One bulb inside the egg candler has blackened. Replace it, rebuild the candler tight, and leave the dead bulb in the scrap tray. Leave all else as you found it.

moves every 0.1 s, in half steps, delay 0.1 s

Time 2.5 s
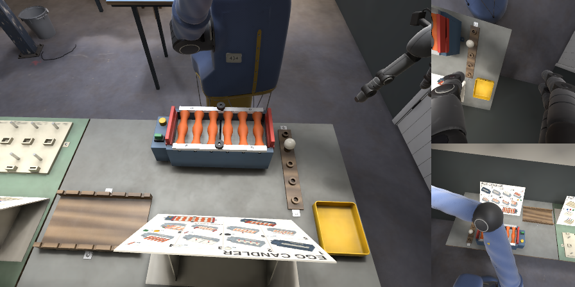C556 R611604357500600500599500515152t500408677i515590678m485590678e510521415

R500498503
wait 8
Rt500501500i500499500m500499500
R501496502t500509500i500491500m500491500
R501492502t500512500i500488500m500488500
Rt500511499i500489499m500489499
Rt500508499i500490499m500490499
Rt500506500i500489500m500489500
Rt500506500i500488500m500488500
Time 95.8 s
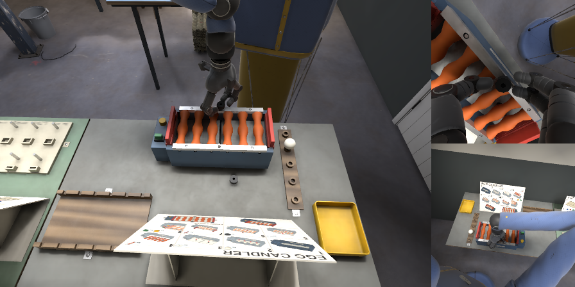C556 R502654392500600500581500558036t500470659i515528661m485529661e406524406

R503498500500594500500e494506505
R501498502500594500500
R504498502500592500500
R504498502500592500500e495504504
R503498500500594500500
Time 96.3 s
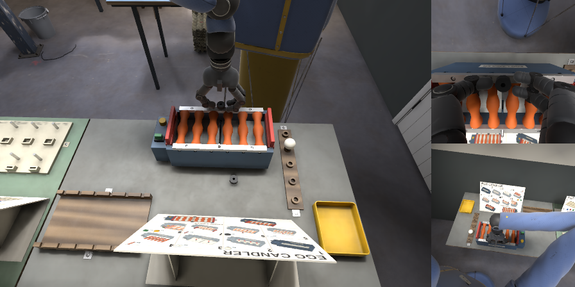C556 R502654392500600500593500464036t500470659i515528661m485529661e405525406

R501496502500594500500
R501498502500594500500e494506505
R501498502500594500500
R504498502500594500500
R504498502501574502500e496504501
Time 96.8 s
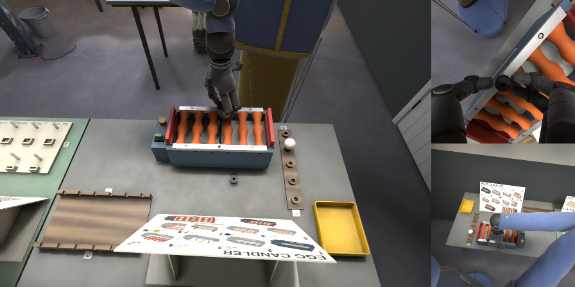C556 R502654392501600500537500407036t500470659i515528661m485529661e404526407

R503498500501536502500
R503498500500510500500
hold
hold
Rt500505500i500494499m500494499
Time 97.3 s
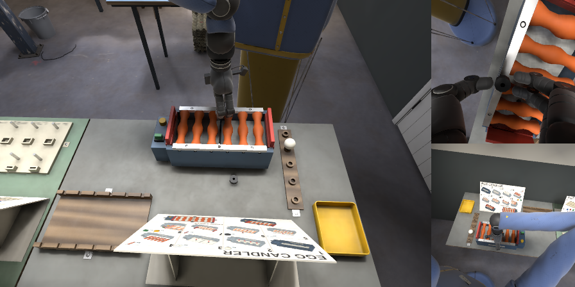C556 R502654392500600500521500402035t500470659i515528661m485528661e405526406

hold
Rt500504500i500494500m500495500
Rt500503500i500495500m500495500
Rt500497500i500495500m500495500
Rt500497500i500495500m500495500
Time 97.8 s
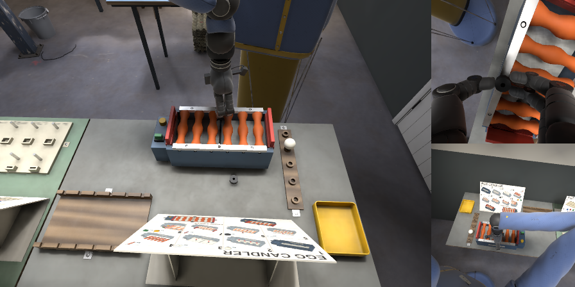C556 R502654392500600500522500402023t500474659i515519660m485520660e405526406

Ri500495500m500495500
Ri500498500m500495500
Ri500501500m500495500
Rt500504499i500498499m500499499
Rt500509497i500494497m500496497
Rt500513495i500490496m500493496
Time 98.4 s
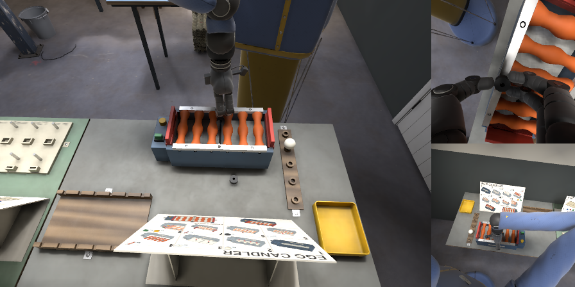C556 R502654392500600500522500402019t500475658i515517660m485516660e405526406

Rt500509496i500492496
Rt500509497i500492497
R503496503498482501500t500508497m500493497
R503496503498444501500
R503496500500416500500t500509496i500491496m500492496e495498507
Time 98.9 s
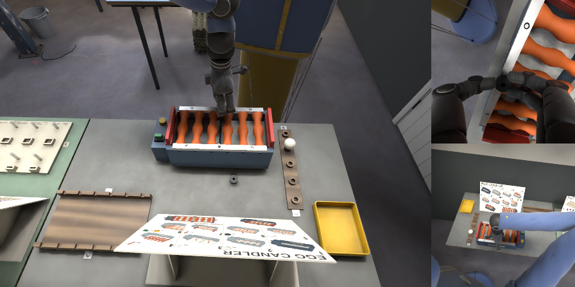C556 R502654392500600500548500412017t500477658i515516660m485515660e405526406

R503494500500406500500t500510495i500490495m500491495
R503494503500406500500t500511494i500489494m500490495
R501494502500408500500t500512494e495496507
R501494502500406500500
R504492502500406500500
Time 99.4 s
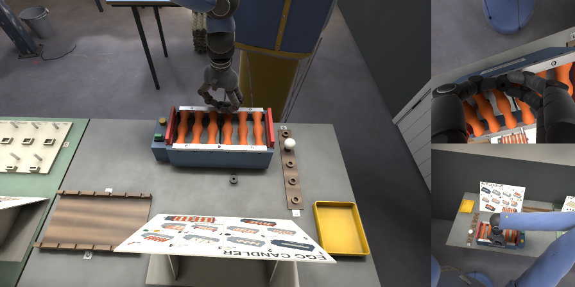C556 R502654392500600500599500483016t500477658i515516660m485515660e405525406

R503492500500408500500e498492507
R501492502498408501500
R501492502498406501500
R501494502500406500500e494498508
R501494502500406500500
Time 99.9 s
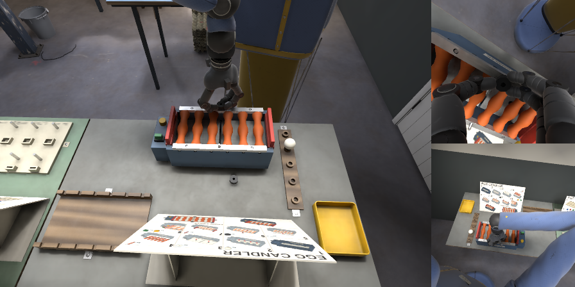C556 R502654392500600500574500567016t500477659i515516660m485515660e406524407

R501492502500406500500
R501494502500408500500e495498507
R501494502500408500500
R501492502498406501500
R501494502500406500500e495496507
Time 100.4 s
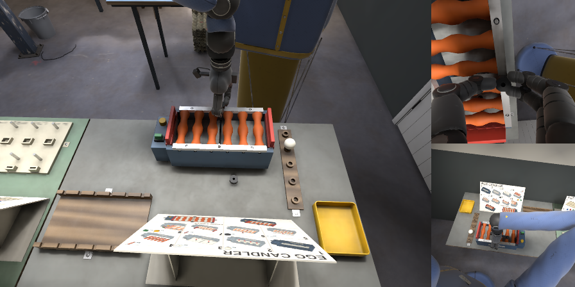C556 R502654392500600500503500600016t500477659i515516660m485515660e406524406

R501494502500406500500
R501492502500406500500
R501494502500408500500e495496507
R503494500500408500500
R503492500500406500500
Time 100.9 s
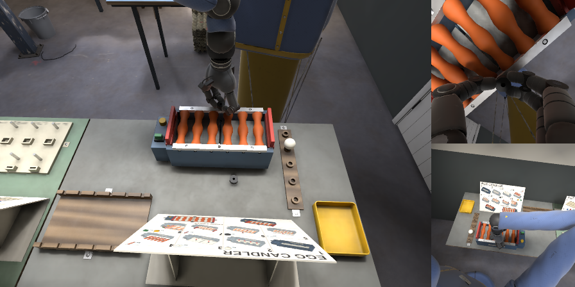C556 R502654392500600500424500565016t500477659i515516660m485515660e407522406

R503494500500406500500e491494508
R503494500500406500500
R503494500500406500500
R501496502500408500500e491500508
R501498502500408500500
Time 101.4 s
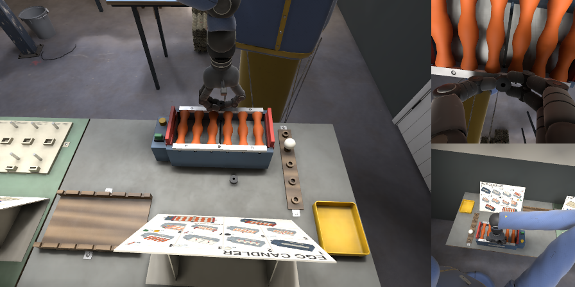C556 R502653392500600500402500481016t500477658i515516660m485515660e407521407

R503498500500406500500e494498505
R503498500500414500500
R504496502500448500500
R501498502500482500500
R501498502
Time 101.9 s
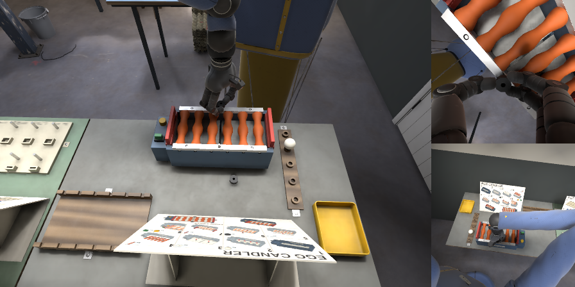C556 R502653392500600500430500428016t500477658i515516660m485515660e407521407

Rt500508496i500491496m500493496
Rt500507496
hold
R503488500t500508496i500492496m500493497
R503470500
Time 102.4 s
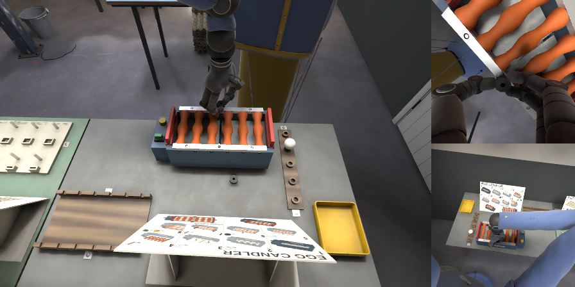C556 R502652392500600500430500429016t500476658i515516660m485515660e407520407

R500454494500504500500e491468526
R497448479500510500500e489464530
R491456453500522500500e490478525
R482478421500534500500e489500512
R476494399500544500500e492514499
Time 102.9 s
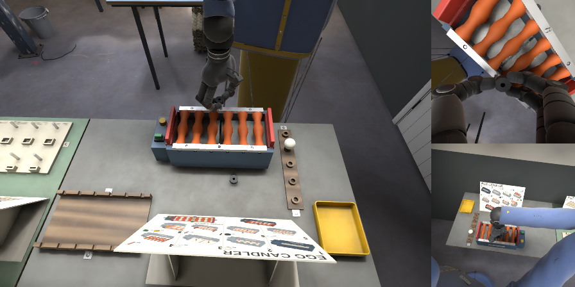C556 R499642379500600500417500444016t500476658i515516660m485515660e406513412

R473498389500550500500t500509496i500492496e498518491
R471496387498550501500t500510495i500491495m500492496e504516486
R471496387498550501500t500511495i500490495m500491496e508518482
R473504389498550501500t500512494e513524475
R474518393497548503500i500489495e518530469
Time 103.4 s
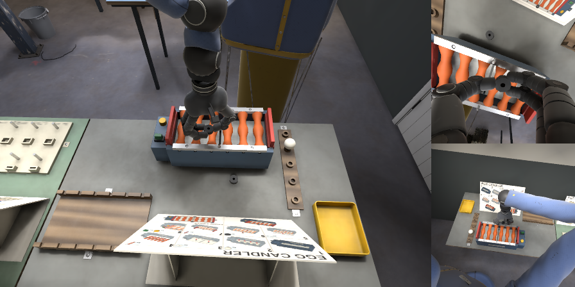C556 R491643350501600501401501485016t500477658i515515660m485515660e408518408

R479546415497538503500e514544464
R490582448498524501500e508560464
R497604479496510501500
R500610494496502501500
R503598503
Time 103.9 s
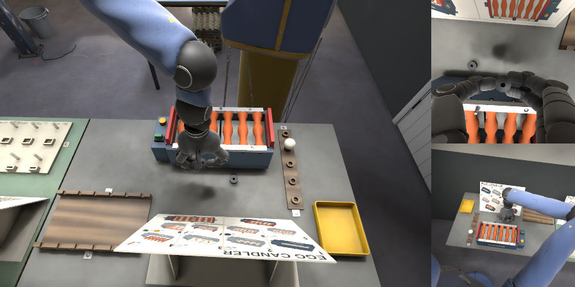C556 R487665337500600501400500505016t500477658i515515660m485515660e411533398

R504584505
R504568505
R504554502
R504542502e505526490
R503532503t500510495i500490495m500492496e500524494
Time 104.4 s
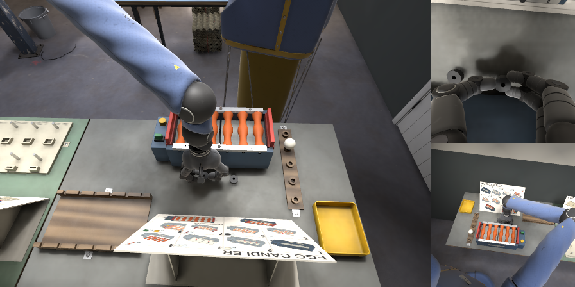C556 R487685337500600501400500505016t500477658i515515660m485515660e412545394

R501518502t500508497i500492496m500493497e500516497
R501506502e497512500
Re500506500
hold
hold
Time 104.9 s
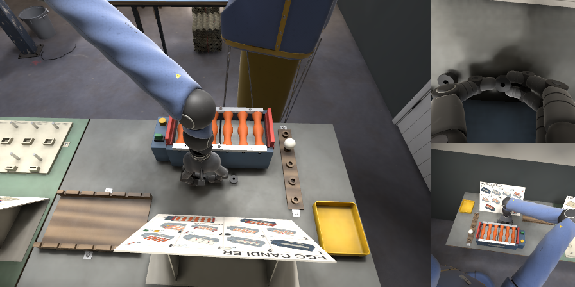C556 R487686337500600500400500505016t500476658i515515660m485515660e412547394

Rt500504498i500496498m500497498
Rt500500499i500499500m500499500
Rt500499500i500501500m500501500
Rt500498500i500503500m500503500
Rt500497500i500504500m500504500
Rt500494500i500510500m500510500
Rm500510500
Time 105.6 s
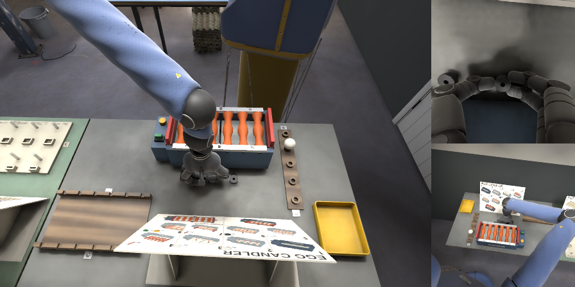C556 R487686337500600500400500505027t500472659i515521661m485520660e412547394

Rt500499500i500505499m500506499
Rt500503500
hold
hold
hold
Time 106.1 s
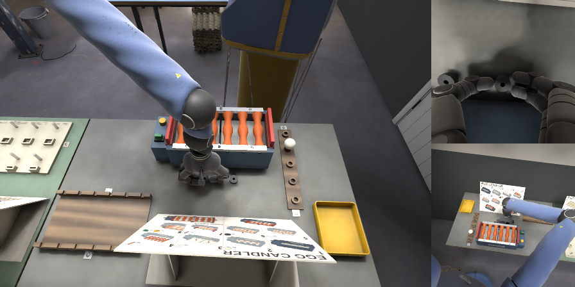C556 R487686337500600500400500505031t500472659i515526660m485526660e412547394

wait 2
R501488502
R501470502
R503444500
R503420500
R504402502500506500500
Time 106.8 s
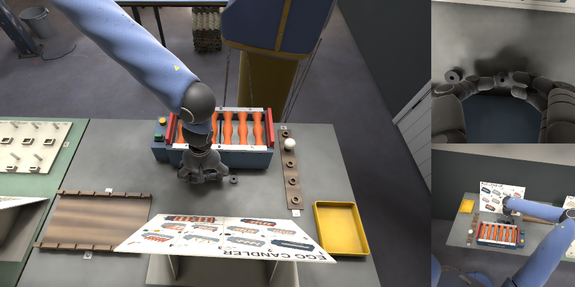C556 R487678337500600500400500505031t500473659i515526660m485526660e410540396

R504388502501516502500e496436522
R504382505501532502500e495436525
R505382512503552500500e491444529
R510402536503566500500e484460530
R520436570501572502500e480478528
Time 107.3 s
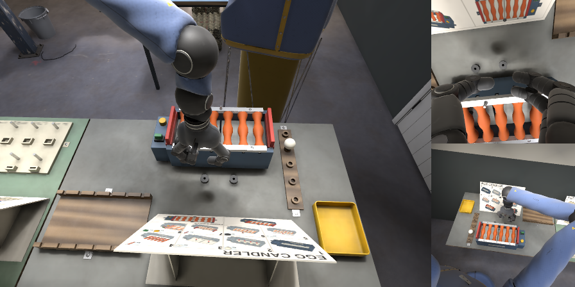C556 R488647339500600499406501535031t500473659i515526660m485526660e408524405

R528468597501570502500e485470529
R532488610503566500500e489466528
R534496616503564500500e486482523
R535502617502564499500e483502517
R534502616502562499500e485506513
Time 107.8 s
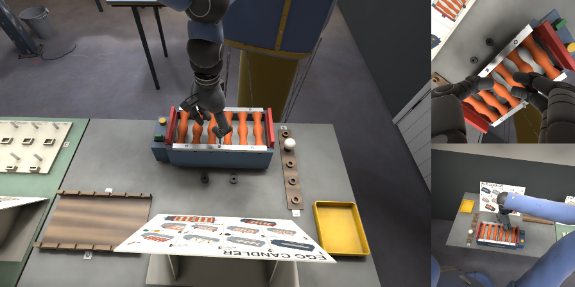C556 R495641367500600499446501584031t500473659i515526660m485526660e404517411

R534500616503562500500e491506505
R529516601503560500500e496514495
R522544568503556500500e497534481
R513564536504544499500e498552476
R507564515503522497500
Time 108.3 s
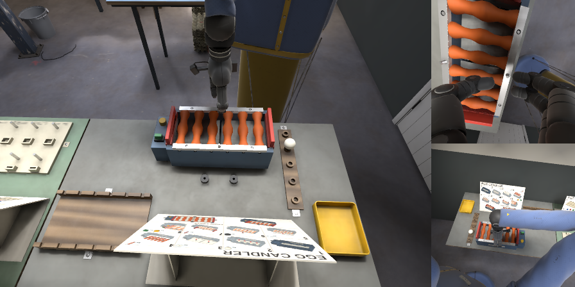C556 R502650392500600500502500600031t500473659i515526660m485526660e405523408

R502552506502506499500
R503536503
R503520503
R503508503
hold
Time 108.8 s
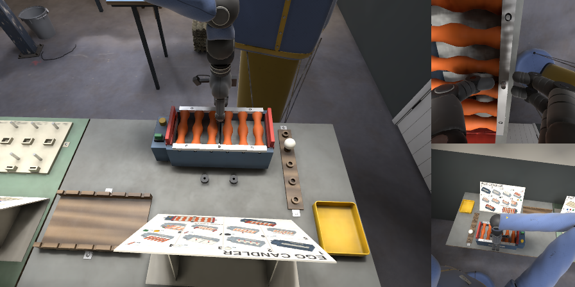C556 R502659392500600500505500600031t500473659i515526660m485526660e404531405

hold
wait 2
Rt500503500i500497500m500497500
Rt500505500i500495500m500496500
Rm500496500
Rt500503500i500495500m500496500
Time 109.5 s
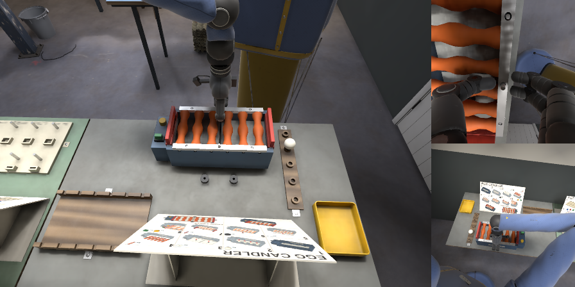C556 R502659392500600500505500600023t500477658i515522660m485523660e404531405

Rt500503500i500496500m500496500
Ri500496500m500496500
Rt500503500i500496500m500496500
Rt500503500i500501500m500496500
Rt500499500i500501500m500496500
Rt500503498i500497499m500498499
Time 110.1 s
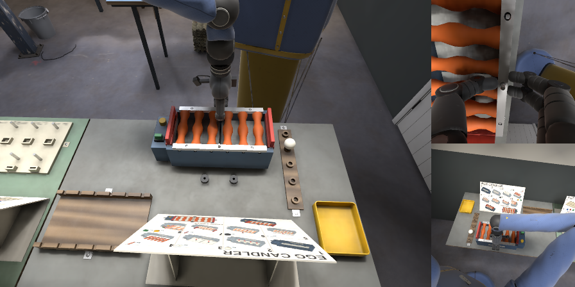C556 R502659392500600500505500600016t500480659i515519660m485517660e404531405

Rt500507495i500492497m500495497
Rt500511493i500490495m500492495
R503496500t500510494i500491496
R503482500t500511495i500491496m500491496
R503464500
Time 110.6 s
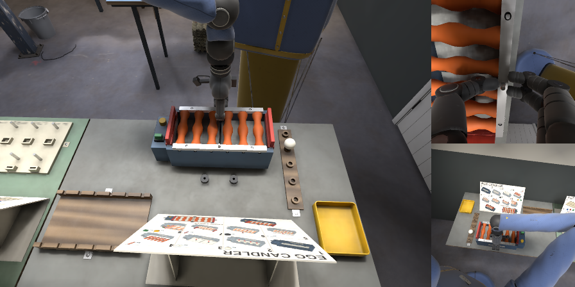C556 R502657392500600500505500600012t500482657i515517659m485517659e404530405

R503450500i500490496e496458522
R501442502t500510495e492454528
R477444504
R447452506
R416468507
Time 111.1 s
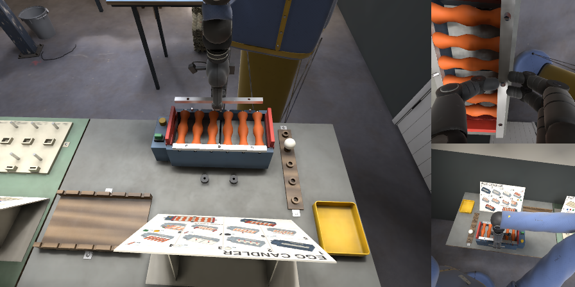C556 R496645393500600500505500600012t500482658i515516660m485517659e398520416

R394488509e413512610
R384496510e416520617
R386496509e423526619
R387498510e430530618
R386496509e439528619
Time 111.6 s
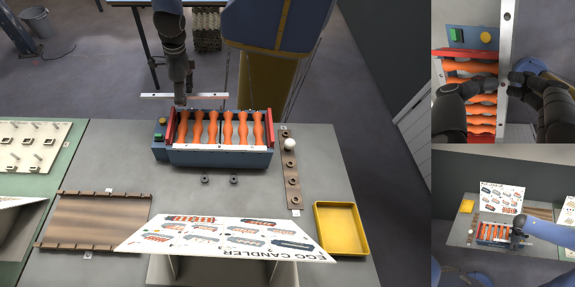C556 R461643396501600500505500600012t500482658i515516660m485517659e376526448

R383496509e448532617
R384498510e455538610
R385496507e461532608
R385498507e472532596
R387508507e475538588
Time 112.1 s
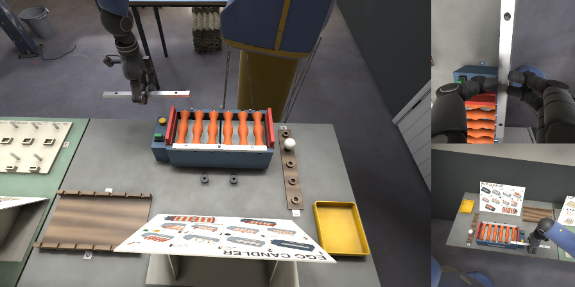C556 R429644398502600500504500600012t500482658i515516660m485517659e365535479

R396524508e479540576
R430558505e486544539
R469592501e490546504
R493608498e493544485
R502602499e496538480
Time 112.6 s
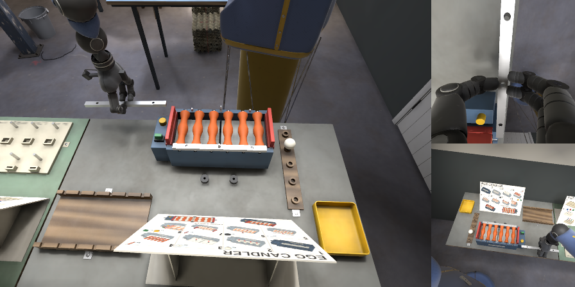C556 R415663399501600501505499600012t500482658i515516660m485517659e362546486

R504588502e495536485
R504572502e497536487
R503558500e498528489
R503546500e498520494
R506536500e497516497
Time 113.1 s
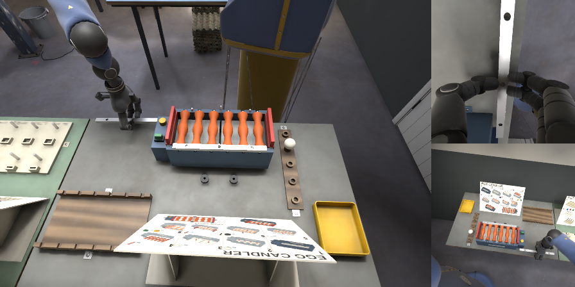C556 R415683399500600501505499600012t500482658i515516660m485517659e361553481

R503526500t500509496i500490495
R503512500
hold
hold
hold
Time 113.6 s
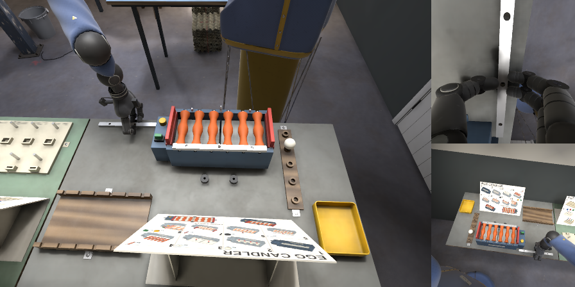C556 R415687399500600500505500600012t500481658i515516660m485516659e361555480

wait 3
R503496500
hold
hold
Rt500508496i500492496m500493496
Rt500503499i500497499m500497499
Rt500499500i500501500m500501500
Rt500498500i500502500m500502500
Rt500497500i500503500m500503500
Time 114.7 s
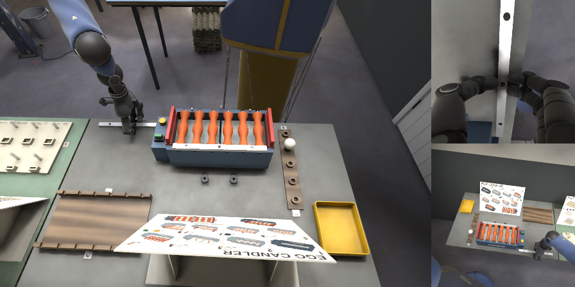C556 R415687399500600500505500600016t500479659i515518660m485518660e361555479

Rt500496500i500504500m500504500
Rt500493500i500507500m500507500
Rt500495500i500506500
hold
Ri500502500
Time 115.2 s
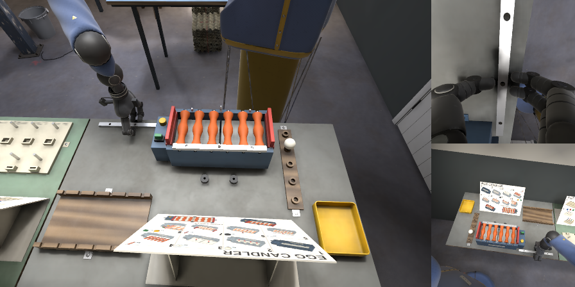C556 R415687399500600500505500600031t500472659i515525660m485525660e361555479

hold
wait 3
R501494502
R501480502
R503460500500502500500
R510434496500516500500
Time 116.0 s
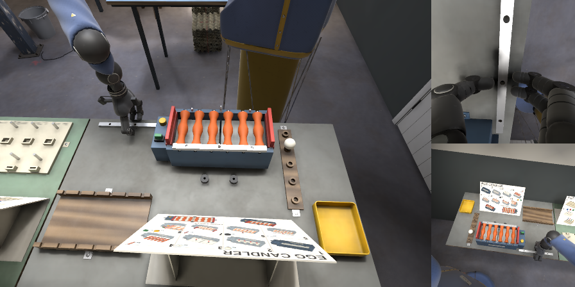C556 R415683399500600500505500600031t500472659i515526660m485526660e361553481

R520412493500532500500e504466507
R531400487500552500500e507458496
R537396481501570502500e508458485
R544402478503576500500e512458471
R547408475502576499500e514456470
